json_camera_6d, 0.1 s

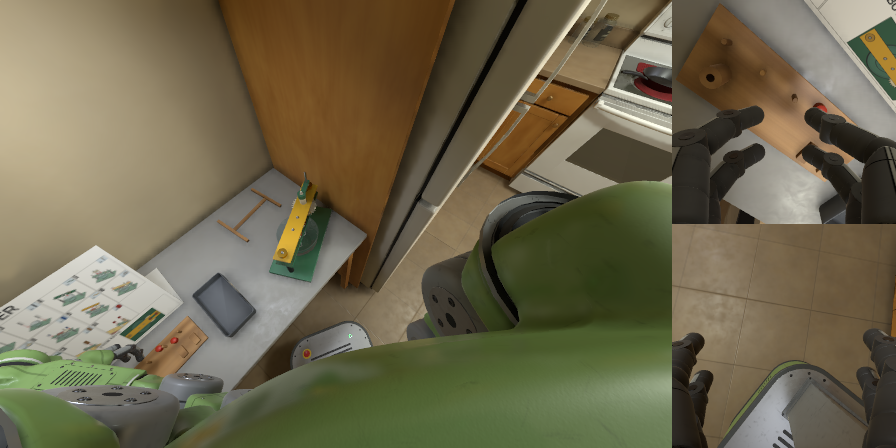R 313 692 865, 37 69 62, -49 71 -50, 126, tips 18 -74 147, 18 74 147, -18 74 147, -18 -74 147. L -553 388 596, 0 49 87, -3 -87 49, 33, tips 18 24 146, 18 -24 147, -18 -24 147, -18 25 146. Base. Head -20 60. Camera 1661, 0 -50 -87
{"right": {"position": [0.313, 0.692, 0.865], "rotation": [0.786, 0.120, -0.607, -0.495, 0.710, -0.501], "gripper": 0.126, "thumb": [0.018, -0.074, 0.147], "index": [0.018, 0.074, 0.147], "middle": [-0.018, 0.074, 0.147], "ring": [-0.018, -0.074, 0.147]}, "left": {"position": [-0.553, 0.388, 0.596], "rotation": [-0.999, 0.029, -0.015, -0.032, -0.872, 0.489], "gripper": 0.033, "thumb": [0.018, 0.024, 0.146], "index": [0.018, -0.024, 0.147], "middle": [-0.018, -0.024, 0.147], "ring": [-0.018, 0.025, 0.146]}, "base": [0.000, 0.000, 0.000], "head": [-0.348, 1.048]}

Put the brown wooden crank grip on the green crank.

{"right": {"position": [0.313, 0.692, 0.865], "rotation": [0.786, 0.119, -0.607, -0.495, 0.710, -0.501], "gripper": 0.126, "thumb": [0.018, -0.074, 0.147], "index": [0.018, 0.074, 0.147], "middle": [-0.018, 0.074, 0.147], "ring": [-0.018, -0.074, 0.147]}, "left": {"position": [-0.566, 0.441, 0.582], "rotation": [-0.997, -0.062, 0.038, 0.073, -0.866, 0.495], "gripper": 0.032, "thumb": [0.018, 0.024, 0.146], "index": [0.018, -0.024, 0.147], "middle": [-0.018, -0.025, 0.147], "ring": [-0.018, 0.025, 0.147]}, "base": [0.000, 0.000, 0.000], "head": [-0.348, 1.048]}
